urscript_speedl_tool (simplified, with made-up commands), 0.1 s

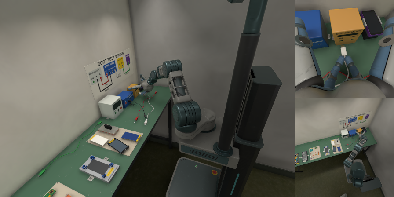R -100 577 1150, -51 75 43, 86 41 30, 120, tips 0 -126 136, 126 0 136, 0 13 159, -13 0 159. Base. Camera 635, -4 49 87, 100 9 0

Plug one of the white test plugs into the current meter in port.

speedl(in_tool([0.007, -0.011, 0.020, 0.00, 0.00, 0.00]), a=5)
rq_move(87)
set_thumb([0.000, 0.000, 0.000])
set_index([0.000, 0.000, 0.000])
set_middle([0.000, 0.000, 0.000])
set_ring([0.000, 0.000, 0.000])
set_base([0.000, 0.000, 0.00])
